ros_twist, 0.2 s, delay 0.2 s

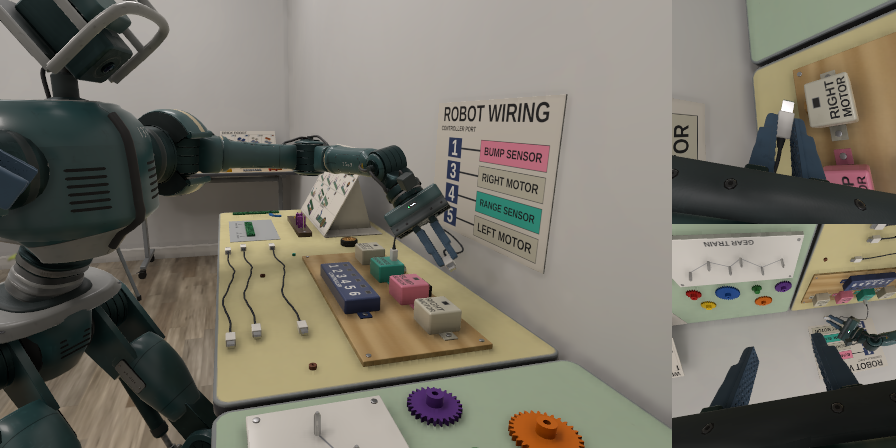R 396 -340 319, 50 61 -61, -77 64 0, 56. L 626 225 123, 61 -28 -74, -79 -19 -58, 15. Base. Camera 699 -527 359, -34 91 -24, 94 35 1

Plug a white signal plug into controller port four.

right_twist: {linear: {x: 0.000, y: 0.000, z: 0.000}, angular: {x: 0.00, y: 0.00, z: 0.00}}
right_gripper: {position: 0.056}
left_twist: {linear: {x: -0.090, y: 0.014, z: 0.043}, angular: {x: 0.64, y: -0.27, z: -0.20}}
left_gripper: {position: 0.000}
cmd_vel: {linear: {x: 0.000, y: 0.000}, angular: {z: 0.00}}
